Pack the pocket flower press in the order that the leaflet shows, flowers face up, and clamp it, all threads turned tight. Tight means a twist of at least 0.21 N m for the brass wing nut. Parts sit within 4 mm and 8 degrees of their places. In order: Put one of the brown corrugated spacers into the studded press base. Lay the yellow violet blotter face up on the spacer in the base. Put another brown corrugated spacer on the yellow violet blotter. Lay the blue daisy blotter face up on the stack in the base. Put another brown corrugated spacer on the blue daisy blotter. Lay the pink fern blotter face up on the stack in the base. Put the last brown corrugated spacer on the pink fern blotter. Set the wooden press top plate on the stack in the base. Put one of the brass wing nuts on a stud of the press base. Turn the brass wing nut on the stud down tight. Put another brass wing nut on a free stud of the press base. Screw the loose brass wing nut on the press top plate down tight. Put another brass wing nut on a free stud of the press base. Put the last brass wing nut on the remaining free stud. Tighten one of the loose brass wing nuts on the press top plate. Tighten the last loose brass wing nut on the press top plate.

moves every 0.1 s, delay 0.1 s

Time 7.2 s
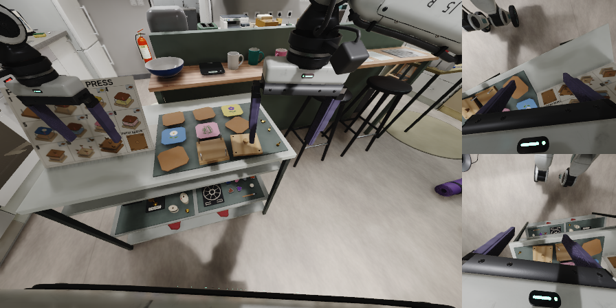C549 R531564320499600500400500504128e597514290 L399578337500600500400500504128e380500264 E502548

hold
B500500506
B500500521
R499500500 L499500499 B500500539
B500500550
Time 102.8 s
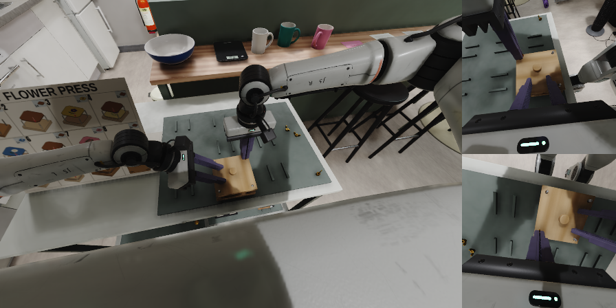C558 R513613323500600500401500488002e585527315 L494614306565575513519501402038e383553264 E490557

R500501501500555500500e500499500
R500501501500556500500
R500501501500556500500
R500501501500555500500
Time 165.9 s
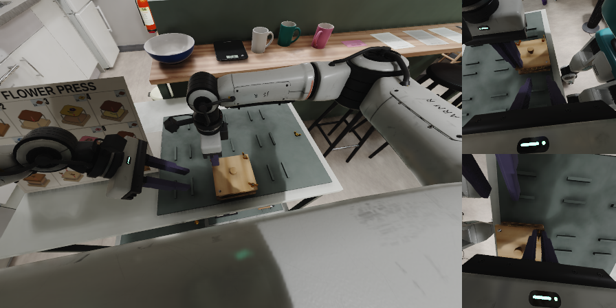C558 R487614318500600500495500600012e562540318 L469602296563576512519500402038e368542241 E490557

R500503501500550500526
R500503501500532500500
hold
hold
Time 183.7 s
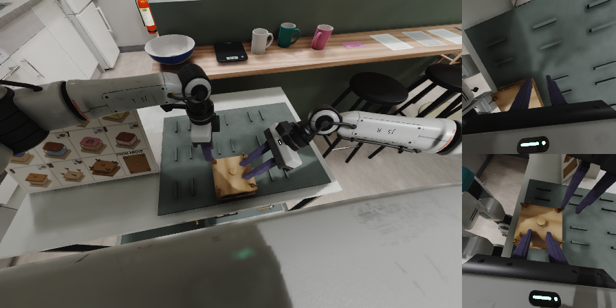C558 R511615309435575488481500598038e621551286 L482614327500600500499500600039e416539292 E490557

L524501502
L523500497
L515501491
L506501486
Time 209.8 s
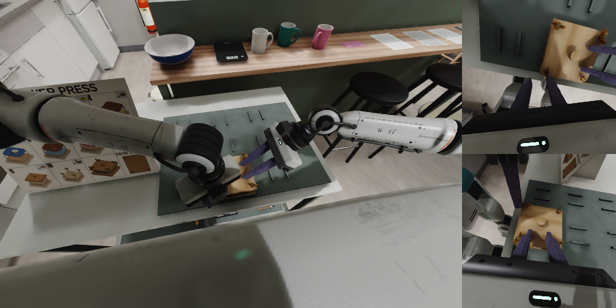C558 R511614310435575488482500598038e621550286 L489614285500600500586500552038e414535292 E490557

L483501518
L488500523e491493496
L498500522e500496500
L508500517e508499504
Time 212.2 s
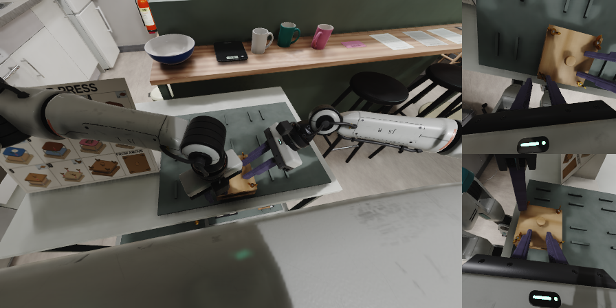C558 R511614310435575488482500598038e621550286 L491614288500600500586500552037e416534292 E490557

Re498502502 L482501498e484495494
L480501507
L483501517
L488501523
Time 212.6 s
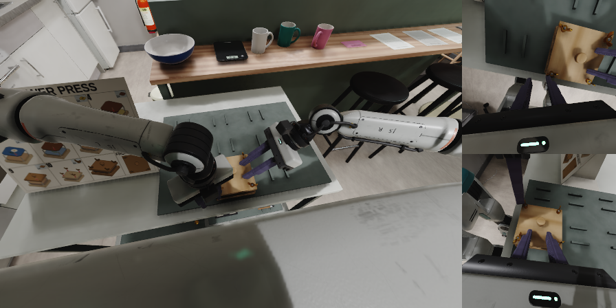C558 R511614310435575488482500598038e621550286 L485614286501600500586500551038e410533290 E490557

L498500523
L508500518
L515499509
L519499501
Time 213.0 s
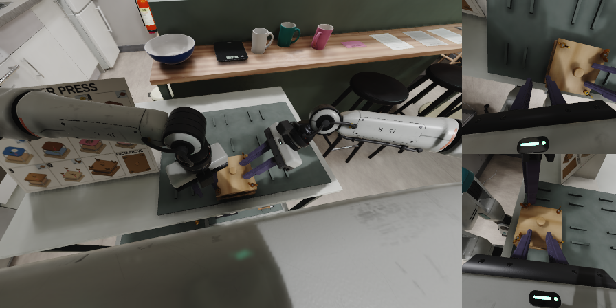C558 R511614310435575488482500598038e621550286 L483614294500600499586500551037e409533290 E490557

L516498492
L510498485
L505499488
L501500495
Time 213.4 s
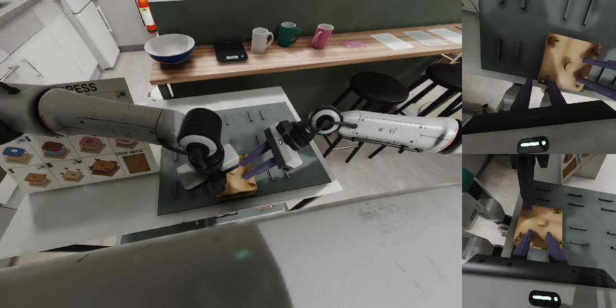C558 R511614309435575488482500598038e621550286 L489613291500600500586500552037e415533292 E490557

hold
hold
L504501506500500500469
L507501511500500500462
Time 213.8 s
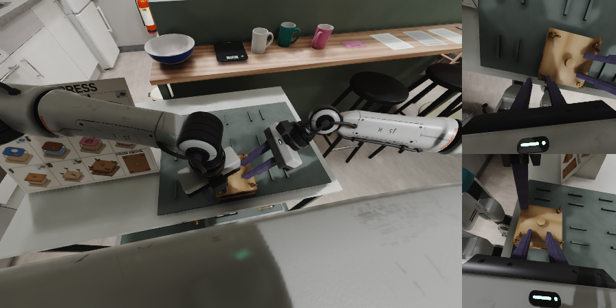C558 R511614310435575488482500598038e621550286 L490613290500600500586500552037e415533292 E490557

L506500509
hold
hold
hold
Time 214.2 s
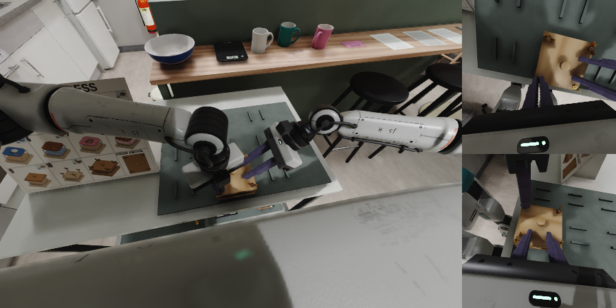C558 R511614310435575488482500598038e621550286 L491613293500600500586500552002e417533293 E490557

hold
hold
hold
L500501502500523500504
L500501502500546500500
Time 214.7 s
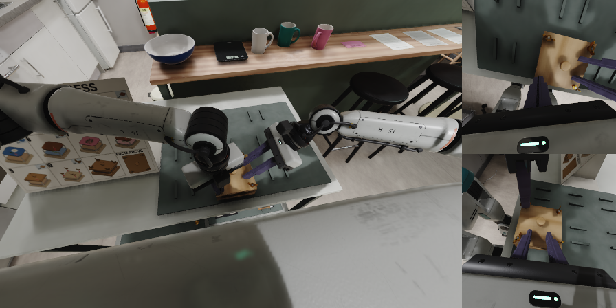C558 R511614310435575488482500598038e621550286 L491613293500600500588500548002e417533293 E490557

L500501502500554500500
L500501502500555500500
L500501502500555499500e501495501
L501501502500551499500
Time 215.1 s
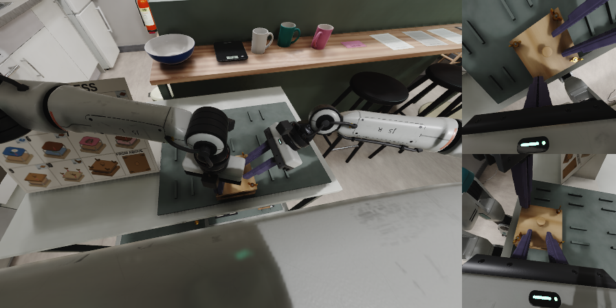C558 R511614310435575488482500598038e621550286 L491613293500600500595500468002e418532293 E490557

L501501502500532500500
hold
L501501502500502500500
hold
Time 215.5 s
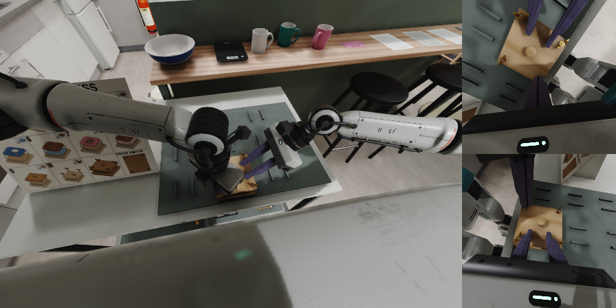C558 R511614310435575488482500598038e621550286 L491613293500600500576500435002e418531293 E490557

hold
L501501502500523499500
L501501502500546499500
L501501502500554499500
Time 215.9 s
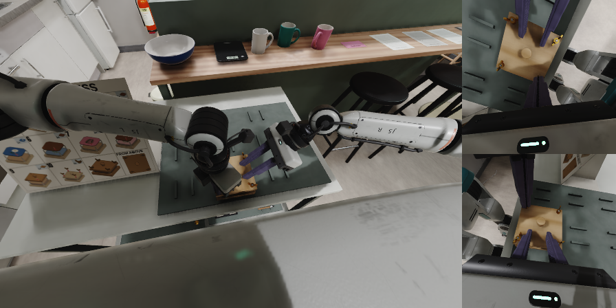C558 R511614310435575488482500598038e621550286 L491613293500600500558500419002e418531293 E490557

L501501502500555499500
L501501502500555499500
L501501501500552499500e500496500
L501501501500533499500
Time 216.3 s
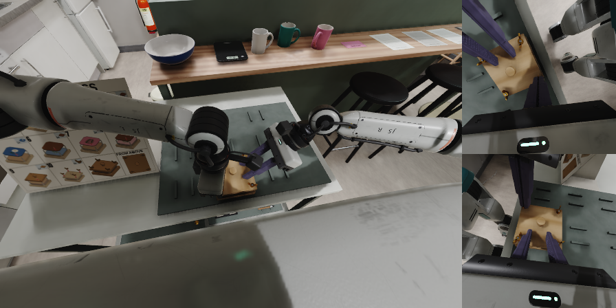C558 R511614310435575488482500598038e621550286 L491613293499600499481499402002e418530293 E490557

L501501501500512499500
hold
hold
L501501501500524499500
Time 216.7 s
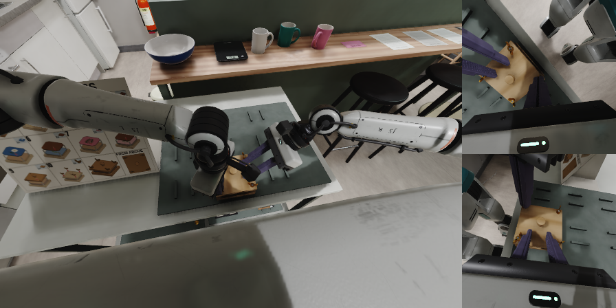C558 R511614310435575488482500598038e621550286 L491613293499600500463500407002e418529293 E490557

L501501501500543499500
L501501501500532499500
L501501501499512499500
hold
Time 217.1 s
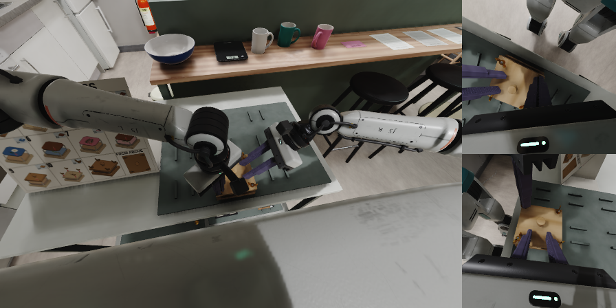C558 R511614310435575488482500598038e621550286 L491613293500600500429500430002e418529293 E490557

hold
L501501501500524499500
L501501501500544499500
L501501501500532500500
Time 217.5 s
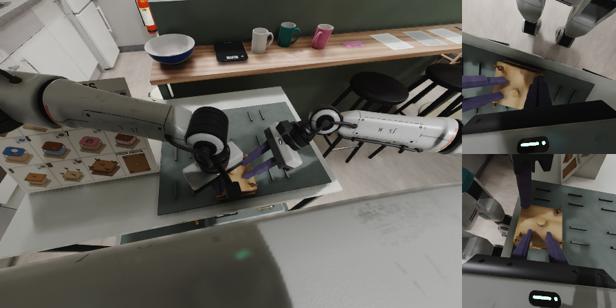C558 R511614310435575488482500598038e621550286 L491613293500600500414500448002e418529293 E490557

L501501501499512500500
hold
hold
L500501501500524499492e501495500
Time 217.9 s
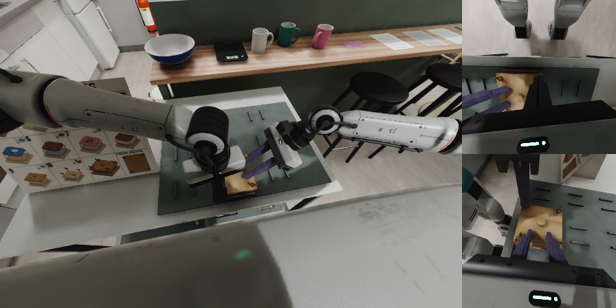C558 R511614310435575488482500598038e621550286 L491613293500600500406499465002e419529293 E490557

Re498502502 L501501501500543499500
L500501501500532500500
L500501501500513500500
hold
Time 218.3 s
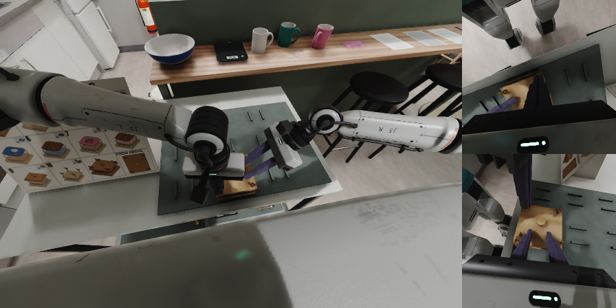C558 R511614310435575488482500598038e621550286 L491613293500600500400500505002e418528293 E490557

hold
hold
hold
L500501501500524500500
L500501501500543500500
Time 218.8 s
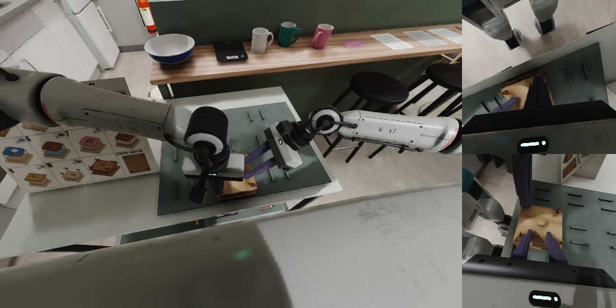C558 R511614310435575488482500598038e621550286 L491613293500600500401500511002e418528293 E490557

L500501501500532500500
L500501501500513500500
hold
hold
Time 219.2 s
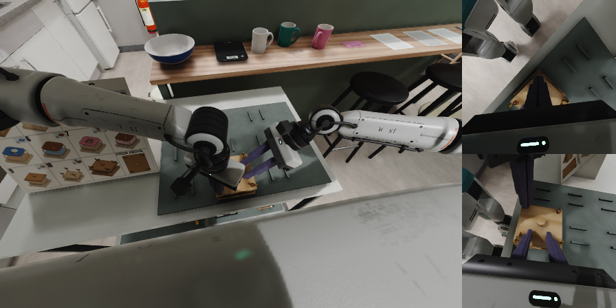C558 R511614310435575488482500598038e621550286 L491613293500600500411500546002e418528293 E490557

L500501501500524500500
L500501501500543500500
L500501501499532500500
L500501501499513500500
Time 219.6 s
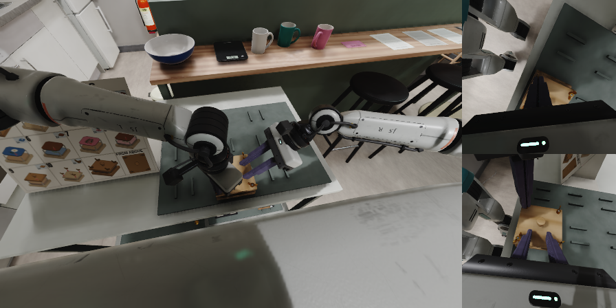C558 R511614310435575488482500598038e621550286 L491613293500600500434500575002e418528293 E490557

hold
hold
L500501501500524500500e500496500
L500501501500544500500
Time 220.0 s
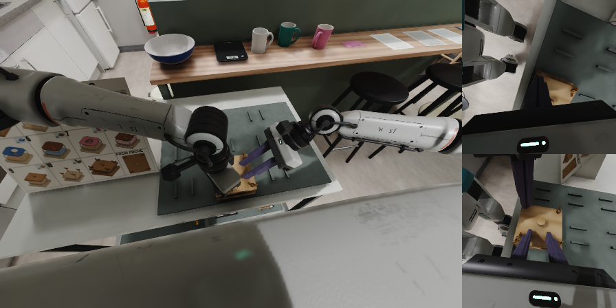C558 R511614310435575488482500598038e621550286 L491613293500600500441500581002e418528293 E490557

L500501501500533500500
hold
hold
L500501501500502500500
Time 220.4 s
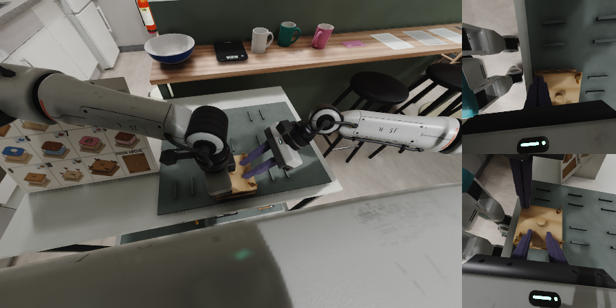C558 R511614310435575488482500598038e621550286 L491613293500600500474500597002e419526293 E490557

hold
L500501501500502500536
hold
hold
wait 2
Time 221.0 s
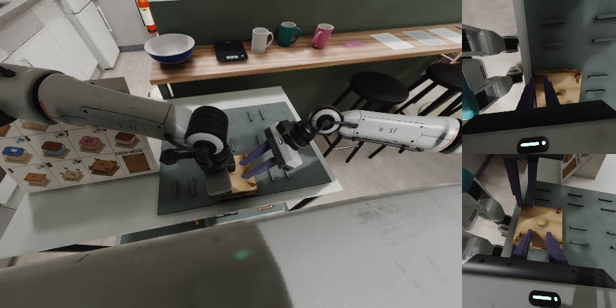C558 R511614310435575488482500598038e621550286 L491613293500600500475500597032e419526293 E490557

hold
L501501501500496500500
L500500501500478500500
L500500501499459500500
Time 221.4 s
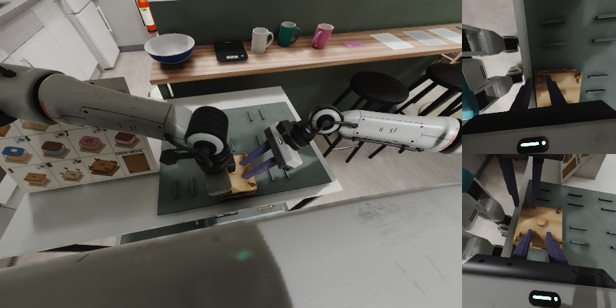C558 R511614310435575488482500598038e621550286 L492613293500600500474500596038e419526293 E490557

L500500501499450500500
L500501501500448500500
L500501501500448500500
L500500501500448500500e500499500
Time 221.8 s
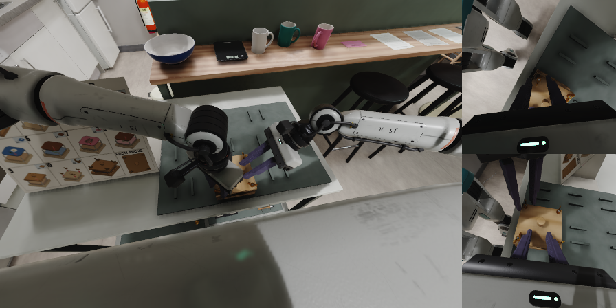C558 R511614310435575488482500598038e621550286 L491613293500600500418500557038e418527293 E490557

L500500502500449501500
L500500502499449500500
L500501501499448500500
L500500501500448500500
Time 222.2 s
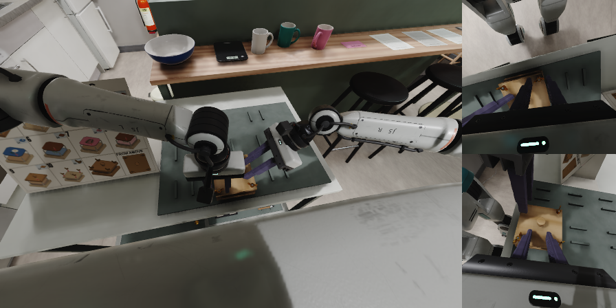C558 R511614310435575488482500598038e621550286 L491613293500600500401500483038e418528293 E490557

L501500501500448500500
L500500501500448500500e501498500
L500501501500449501500
L500501501500449501469
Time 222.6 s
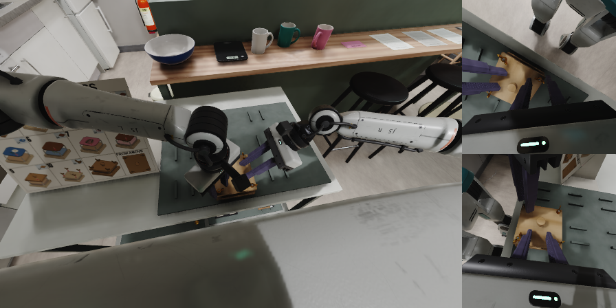C558 R511615310435575488482500598038e621550286 L491613293500600500443500418038e418529293 E490557

L500501501500448500500
L500500501500452500500
L500500500500470500500
hold
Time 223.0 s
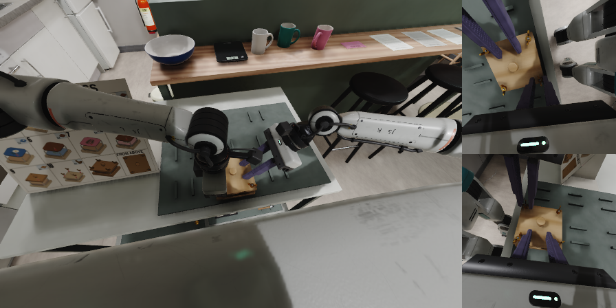C558 R511615310435575488482500598038e621550286 L491614293500600500515500401011e418530293 E490557

hold
L500501502500500500495
hold
hold
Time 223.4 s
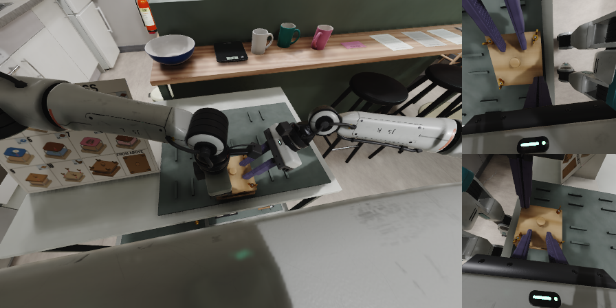C558 R511615310435575488482500598038e621550286 L491614293500600500525500403002e418531293 E490557

hold
L500501502500524500500
L500501502500543500500
L500501502500534500500
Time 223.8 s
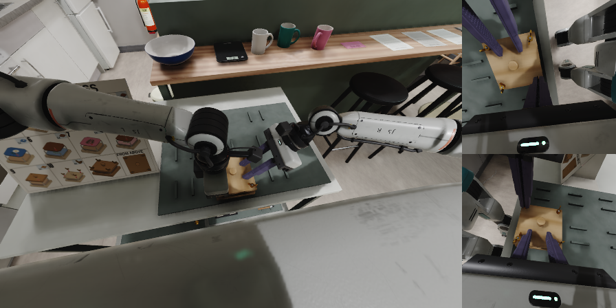C558 R511615310435575488482500598038e621550286 L492614293500600500504500400006e418531293 E490557

hold
L499501502500507500500
hold
hold
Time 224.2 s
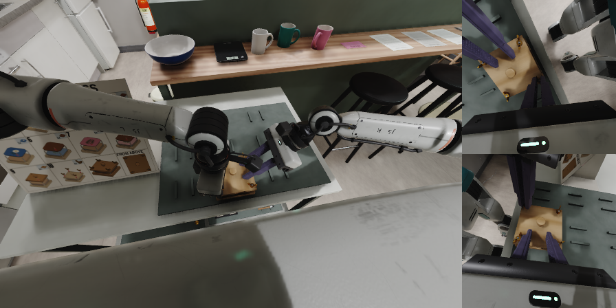C558 R511615310435575488482500598038e621550286 L492614293500600499487499401010e418531293 E490557

L499501502500504500530
hold
hold
hold
hold
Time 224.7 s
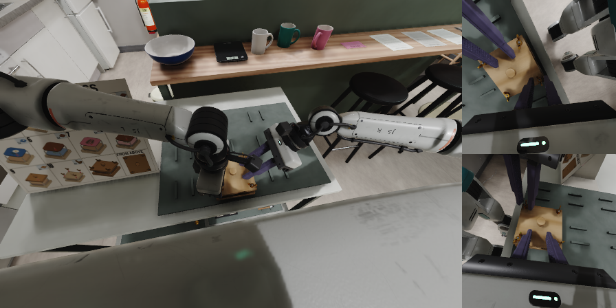C558 R511615310435575488482500598038e621550286 L491614293500600499485499401037e418531293 E490557

hold
hold
hold
R502507499 L500495501
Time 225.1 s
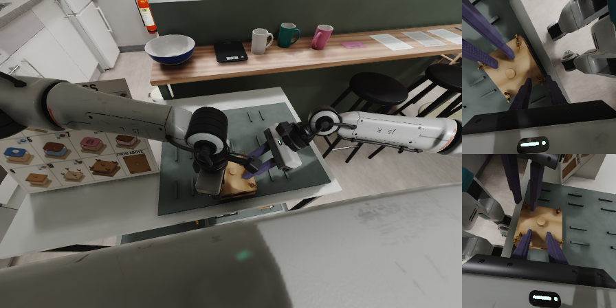C558 R511615310435575488482500598038e621550286 L491614293500600499483499401040e418531293 E490557

R502500499 L499488501500500500540
R502486499 L491479502
R504471499500500498540 L482474503
R517469500501500496540 L469474504
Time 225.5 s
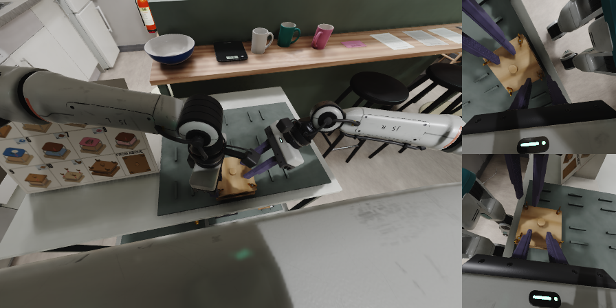C558 R511610309436576488482501598038e621549286 L488607293500600500483500401040e415527291 E490557

R532474502502500493540 L460478505
R540479502502500491540 L460481506
R543483501501499491523 L465483505e469488478
R541487501501499492500 L474488503
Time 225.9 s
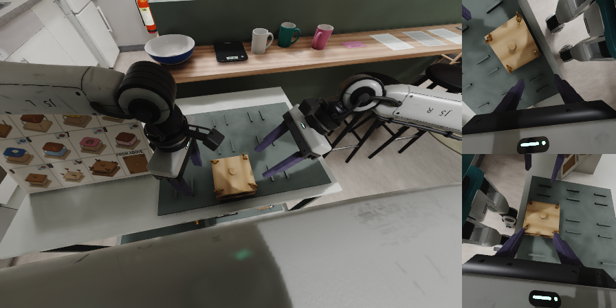C558 R526599310445583490482500598078e627541280 L473597296501600500483500401080e400522283 E490557

R535489501501500492500 L484493502
R524492502501500494500 L493497501
R514495501500500497500
R507498500
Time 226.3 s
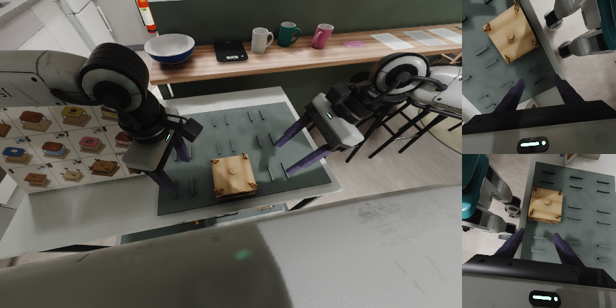C558 R539594310453588491482500598080e631536272 L466594296500600499483499401080e394519278 E490557

hold
hold
hold
hold
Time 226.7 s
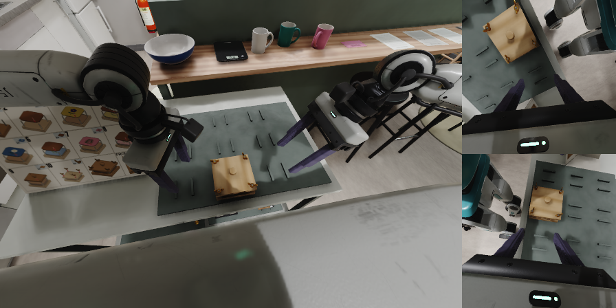C558 R540594310453588491482500598080e632536271 L466594296500600499483499401080e394519278 E490557

hold
hold
hold
hold
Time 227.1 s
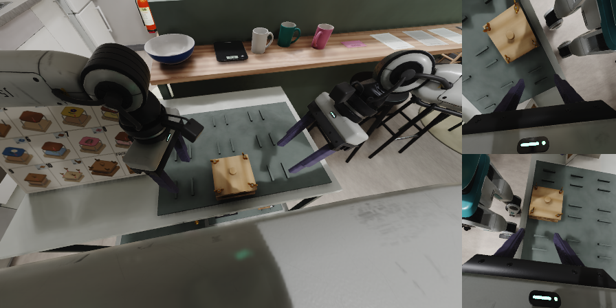C558 R540594310453588491482500598080e632536271 L466594296500600499483499401080e394519278 E490557

hold
hold
hold
hold
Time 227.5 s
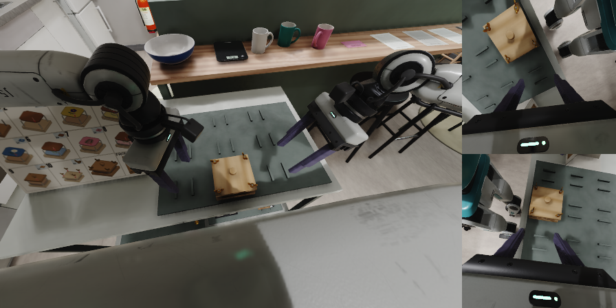C558 R540594310453588491482500598080e632536271 L466594296500600499483499401080e394519278 E490557

done
